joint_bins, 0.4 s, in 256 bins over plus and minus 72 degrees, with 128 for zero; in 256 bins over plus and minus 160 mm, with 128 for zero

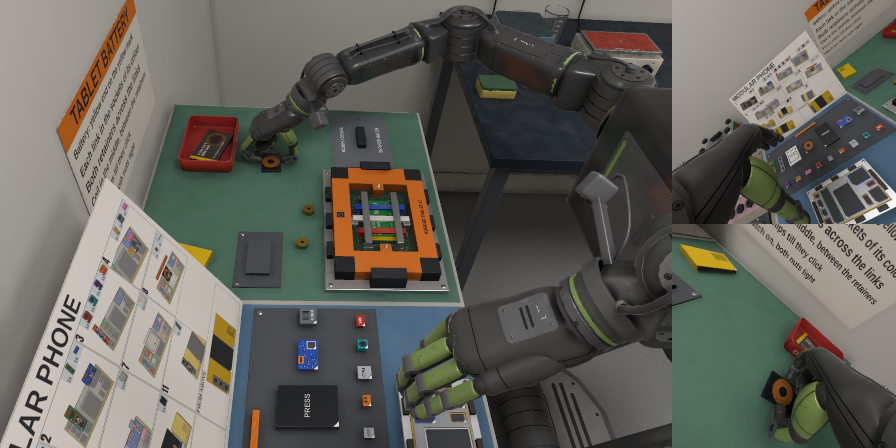R joints 87 50 -94 77 71 -49 32, 634 -313 -10, 1 0 -100, 100 6 1, 22, tips 17 21 107, 17 71 108, 7 44 63, -10 41 57, -21 41 52. L joints 114 70 -73 118 88 -96 47, 409 295 248, 0 0 -100, -100 0 0, 96, tips 15 12 123, 21 -106 124, 4 -106 125, -13 -107 122, -28 -104 102. Torso joints 335. Base. Camera 575 534 710, -7 -68 -73, -100 3 7

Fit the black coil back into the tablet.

136 129 133 131 133 116 125 18 127 127 128 128 128 128 128 128 128 127 129 127 128 128 128 128 128 128 128 128 128 128 255 128 128 128 128 128 128 128 128 128 128 128 128 128 128 128 128 128 128 128
